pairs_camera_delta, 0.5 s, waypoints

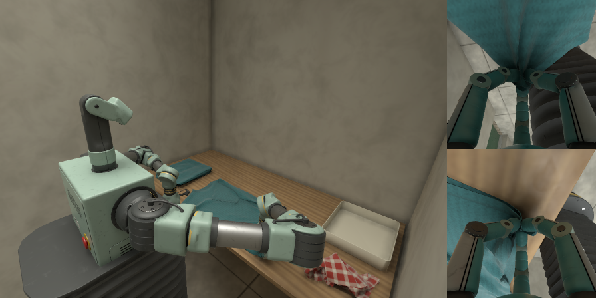R 163 429 861, -2 93 36, -85 17 -50, 2, tips 0 -10 143, 7 4 142, -8 5 142. L -258 347 1055, -2 93 36, 92 16 -37, 3, tips 0 11 143, 8 -4 143, -9 -3 143. Base. Camera 1531, 2 -93 -36

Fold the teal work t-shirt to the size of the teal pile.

R: position x=+1 y=-5 z=-1 grip=+12 thumb thumb_x=+0 thumb_y=+19 thumb_z=-12 index index_x=-24 index_y=-13 index_z=-19 middle middle_x=+24 middle_y=-14 middle_z=-19 | L: position x=+5 y=-16 z=-1 grip=+12 thumb thumb_x=+0 thumb_y=-19 thumb_z=-12 index index_x=-25 index_y=+14 index_z=-20 middle middle_x=+25 middle_y=+13 middle_z=-19 | base forward=-1 left=+0 turn_left=+0.0
